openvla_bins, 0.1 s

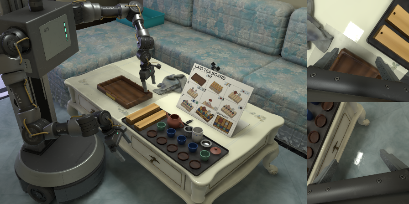R -133 229 1410, 49 74 46, -20 61 -77, 110. L -23 -101 1876, 17 86 48, -47 50 -73, 97. Base. Camera 1505, 0 -84 -54

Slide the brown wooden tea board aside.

128 128 128 128 128 128 255 116 139 119 131 135 139 230 128 128 128
